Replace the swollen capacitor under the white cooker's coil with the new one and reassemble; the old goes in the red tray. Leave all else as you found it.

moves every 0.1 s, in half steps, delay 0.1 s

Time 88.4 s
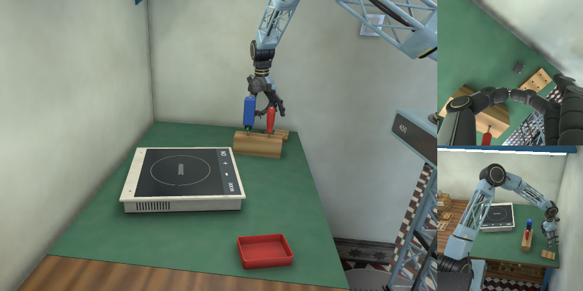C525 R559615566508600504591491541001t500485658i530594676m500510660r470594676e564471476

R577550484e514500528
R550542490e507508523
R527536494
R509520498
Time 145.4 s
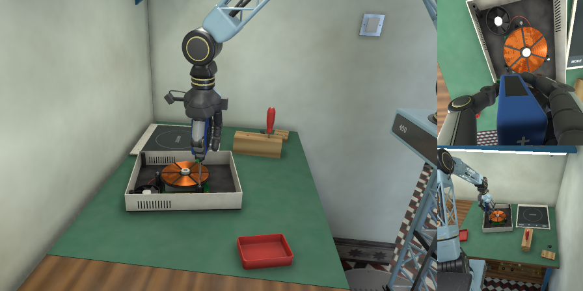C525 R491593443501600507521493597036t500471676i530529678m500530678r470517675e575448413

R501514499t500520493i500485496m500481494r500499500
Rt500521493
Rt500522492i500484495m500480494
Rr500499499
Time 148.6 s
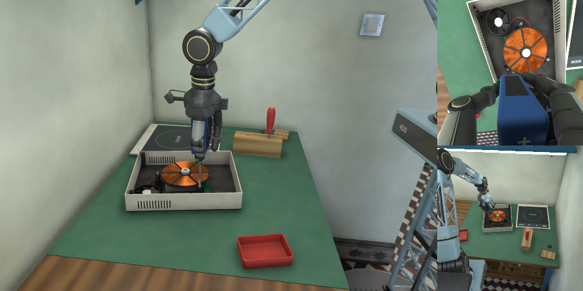C525 R491592443500600507521493597036t500472675i530529677m500531677r470515674e575448413

hold
hold
hold
hold
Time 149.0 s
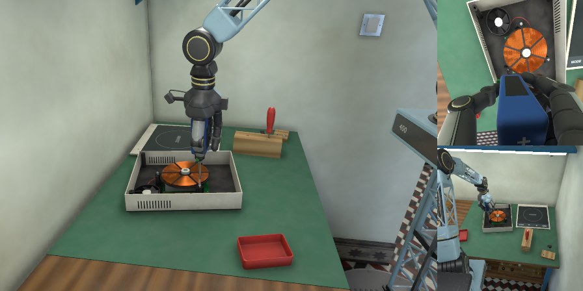C525 R491592443500600507521493597036t500472675i530529677m500531677r470515674e575448413

hold
R501500501
R501490501
R500480500
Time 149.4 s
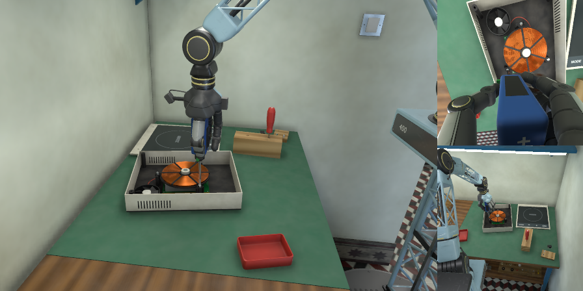C525 R491592443501600507521493597036t500471675i530529677m500531678r470515674e575448413

R500470500
R501472499
R501476504
R513480526
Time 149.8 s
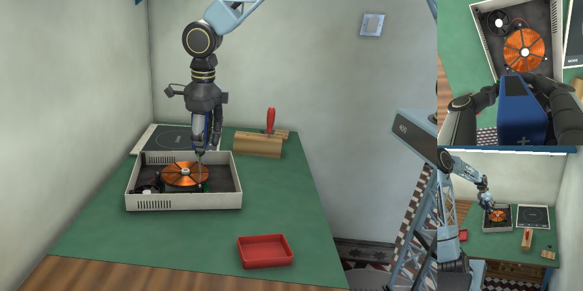C525 R491587443501600507521493597036t500471675i530529677m500531678r470515674e578445413

R526484552500502500500
R541482579i500484496m500480494r500501500
R547478595
R553476603
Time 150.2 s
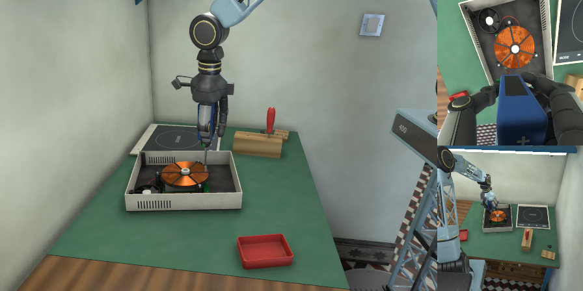C525 R498583456501600507522493597036t500472675i530529678m500531678r470515674e582441421

R553476606
R553480606500502500500
R554484605
R555490606
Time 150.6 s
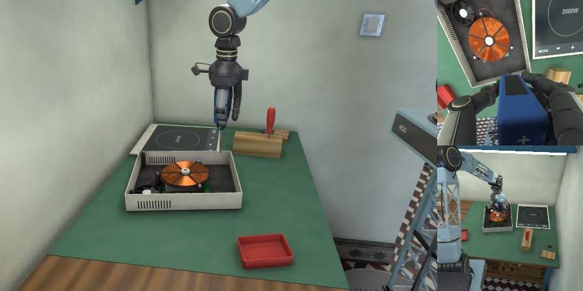C525 R509579479501600507523493597036t500472675i530529678m500531678r470516674e587436432

R554496608501502499500
R553502606
R553506606
R553510606500502500500
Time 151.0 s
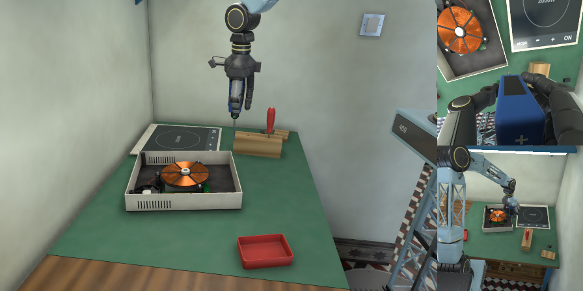C525 R521579503501600507524493597036t500472675i530528678m500531678r470516674e589436443

R554510605
R547510595t500521493i500487496
R541508581
R529508560
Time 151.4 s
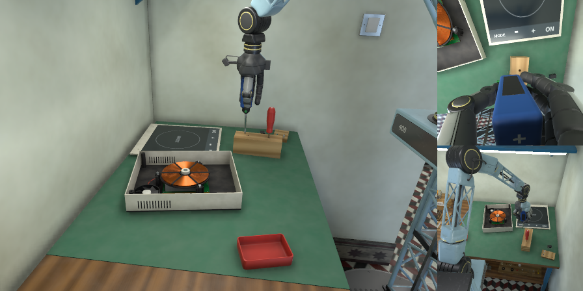C525 R533582526501600507524493597036t500471675i530528678m500531678r470516674e589438454

R521504541
R512500519
hold
hold
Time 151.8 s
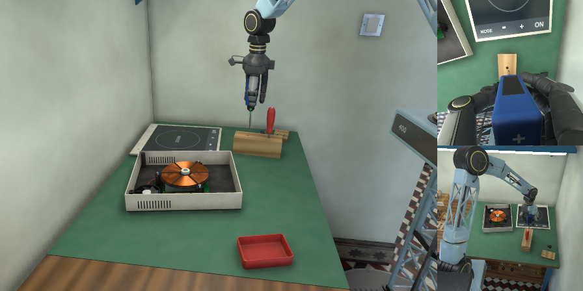C525 R536583532501600507524493597036t500471675i530528678m500531678r470516674e589438458

hold
R499506499499506501500
R497512500498510504500
R497516500498510504500
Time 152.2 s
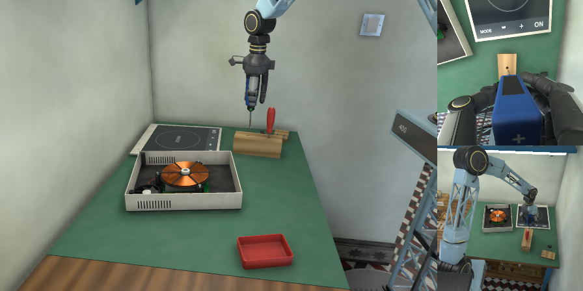C525 R536584532500600507528494596036t500471675i530528678m500531678r470516674e589439458

R499514499498508504500t500520493m500480494r500501501
R499514499498506504500
R500514500
R501514499
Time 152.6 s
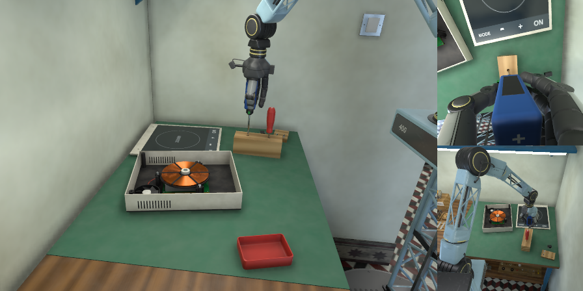C525 R535588532498600505533495594036t500471675i530528678m500531678r470517675e588440460

R501512499
R500506500
hold
hold
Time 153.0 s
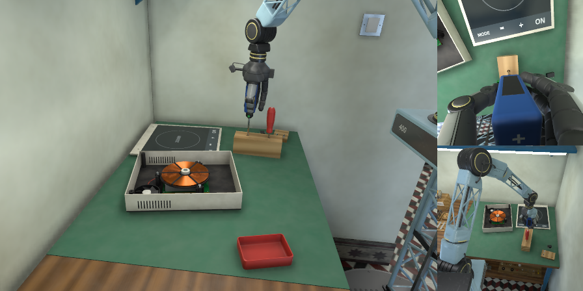C525 R535590532498600505532495594036t500471675i530528678m500531678r470517675e587441461

hold
R500516500
R500536500
R500546500
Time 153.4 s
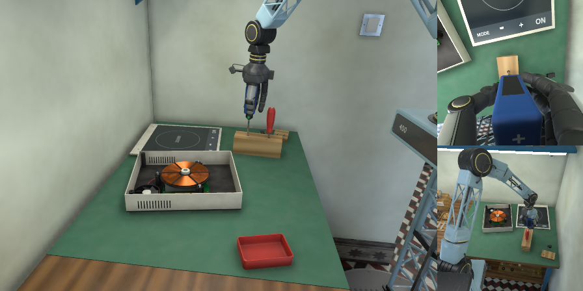C525 R535594532498600505532495594036t500471675i530528678m500531678r470517675e585443462

R501544499
R501536499
R500526500
R500512500
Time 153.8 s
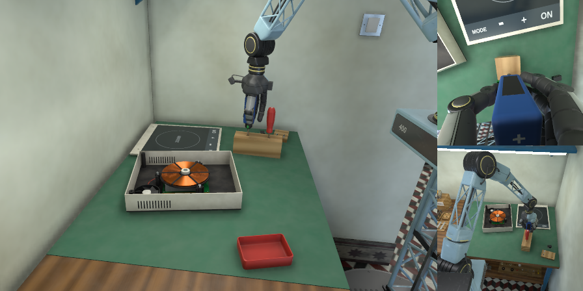C525 R535603532498600505532495594036t500471675i530528678m500531678r470517675e581447465

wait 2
R500498500
R500500500t500515496i500491498m500485496
Rt500505499i500497499m500495499
Rt500499500i500501500m500501500
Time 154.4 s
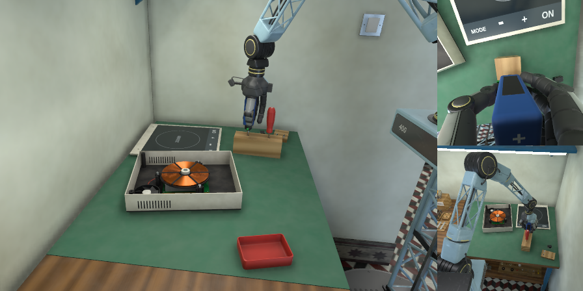C525 R536603532498600505532495594037t500471676i530528678m500531678r470517675e581447465

Rr500501500
Ri500501500m500501500r500502500
Rt500500499
Rt500498500i500503500m500503500r500504501
Rt500493500i500506500m500507500r500511502
Rt500488500i500509500m500510500r500518502
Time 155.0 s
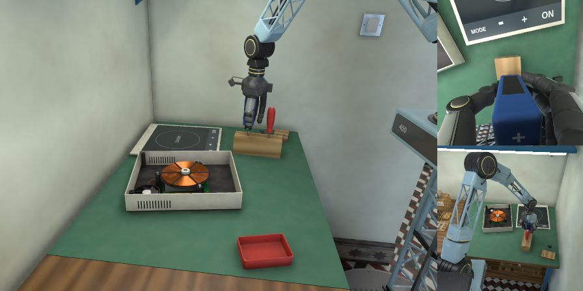C525 R536603532498600506532495594045t500467676i530532678m500536678r470522676e581447465

Rt500490500m500507500r500516502
Rt500494500m500503500r500511501
Rt500498500m500499500r500506501
Rm500498500
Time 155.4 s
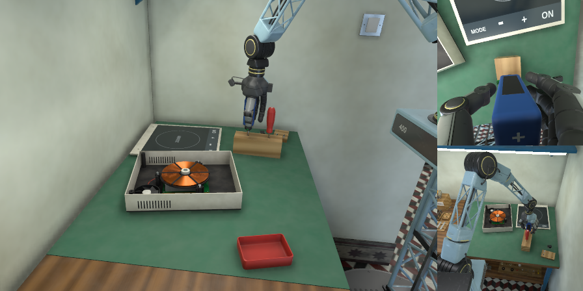C525 R536603532498600506532495594060t500459676i530539678m500541678r470538678e581447465

Rm500498500
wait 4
R500494500500498500500
R500470500500496500500
R500442500499494499500
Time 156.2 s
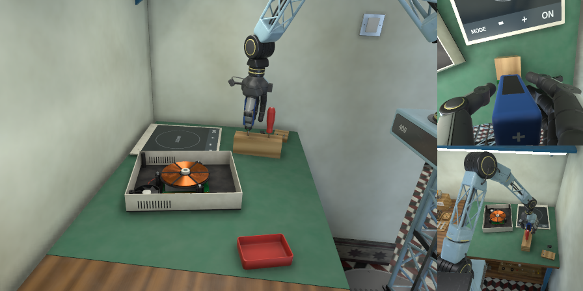C525 R536602532498600506531495595058t500459676i530539678m500540678r470539678e582446464

R501414499500492497500
R501398501499490496500
R501398501497490497500
R501410501497492497500
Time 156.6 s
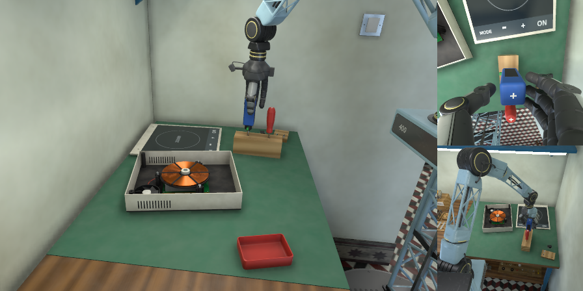C525 R536583532499600505525495597058t500459676i530539678m500540678r470539678e591437459

R501432501499494496500
R499454499500494497500
R500478500
hold
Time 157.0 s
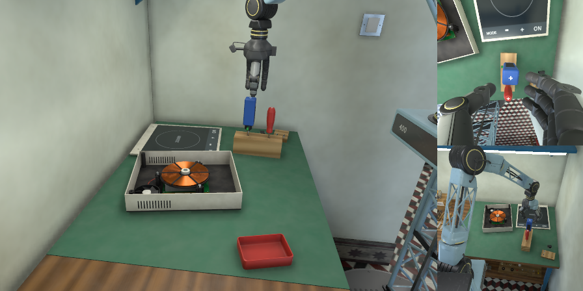C525 R536569532501600505520495598058t500459676i530539678m500540678r470539678e596434456

hold
hold
Ri500501500r500501500
Rt500492503i500512502m500507502r500512502
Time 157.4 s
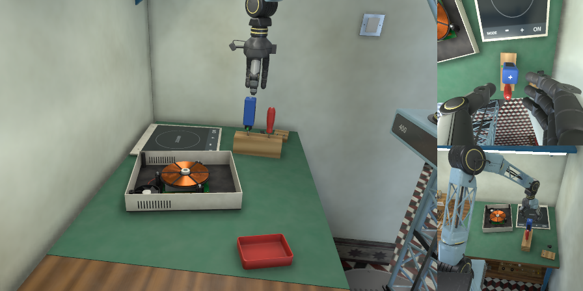C525 R536570532501600504520496598059t500458676i530540678m500540678r470539678e596434456

Rt500476505i500537502m500523504r500537502
Rt500460503i500565491m500534502r500565491
Rt500458498i500571477m500542498r500571477
Rt500469496i500548478m500530496r500548478
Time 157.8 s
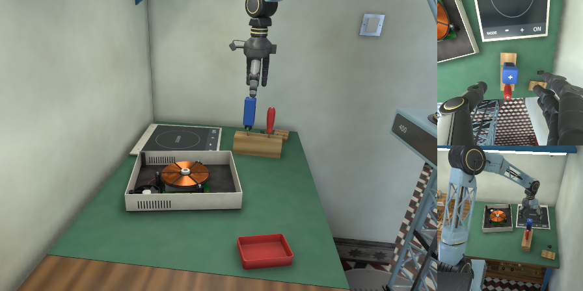C525 R536570532501600504520496598138t500419679i530611668m500581681r470610668e596434456

Rt500484496i500521486
Rt500492497i500508493r500508494
Rr500504497
R497500497500498500500t500499499m500499500
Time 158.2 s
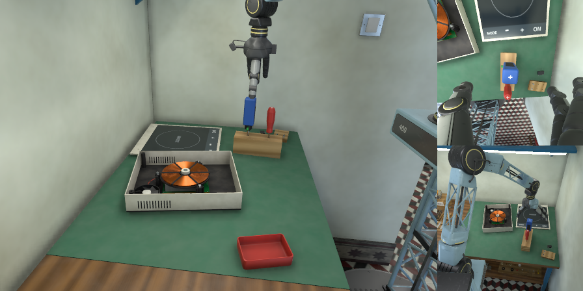C525 R536570532501600504520496598152t500409676i530623658m500590678r470624657e596434456

R486506488500482500500t500504500m500495500
R476512479500464500500t500508500m500492500
R463520468500448500500t500510500m500490500
R455524459500434500500t500510499m500490499
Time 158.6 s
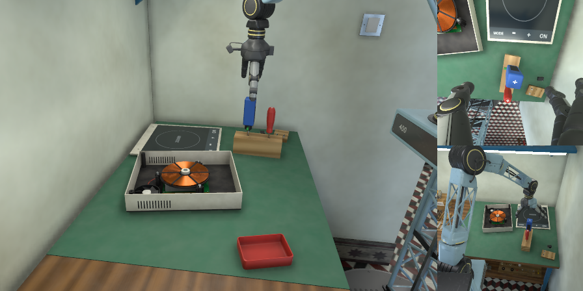C525 R531572528500600504496496600142t500416677i530624657m500581679r470625657e595434457

R451524455501428501500t500509499m500490499
R449524455501428501500t500507499m500490499
R450526456499428501500t500506500m500490500
R450528456499426501500t500506500m500489500
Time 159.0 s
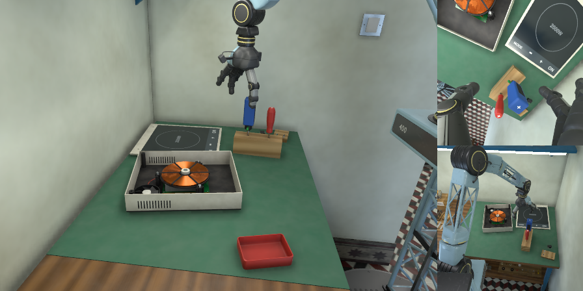C525 R520578518497600504444495583120t500425676i530624657m500568678r470625657e593436459

R451526455500426503500t500507500m500489500
R450524454500428503500t500508500m500489500
R450524456500428503500t500508500m500489500
R448526458500426503500t500509500m500488500
